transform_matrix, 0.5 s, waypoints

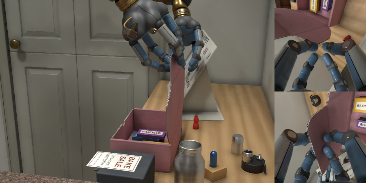R 808 -71 283, 58 21 -78, -58 79 -22, 31, tips 0 -25 179, 24 1 179, 0 25 179, -12 0 180. L 817 169 215, 18 -68 -71, -78 34 -52, 22, tips 0 21 179, 20 0 179, 0 -20 179, -20 0 179. Base. Camera 934 -1014 494, -22 93 -30, 97 23 0
right matrix: -0.570 -0.577 0.585 0.808 -0.581 0.786 0.210 -0.071 -0.581 -0.220 -0.784 0.283; gripper: 0.031; thumb: 0.000 -0.025 0.179; index: 0.024 0.001 0.179; middle: 0.000 0.025 0.179; ring: -0.012 0.000 0.180
left matrix: -0.597 -0.783 0.177 0.817 -0.646 0.338 -0.685 0.169 0.476 -0.523 -0.707 0.215; gripper: 0.022; thumb: 0.000 0.021 0.179; index: 0.020 0.000 0.179; middle: 0.000 -0.020 0.179; ring: -0.020 0.000 0.179
base: 0.000 0.000 0.000

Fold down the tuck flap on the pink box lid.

right matrix: -0.364 -0.544 0.756 0.787 -0.583 0.766 0.270 -0.072 -0.727 -0.343 -0.596 0.276; gripper: 0.003; thumb: 0.000 -0.012 0.173; index: 0.006 0.000 0.170; middle: 0.000 0.007 0.170; ring: 0.008 0.000 0.168
left index: 0.021 0.000 0.179; middle: 0.000 -0.021 0.179; ring: -0.021 0.000 0.179
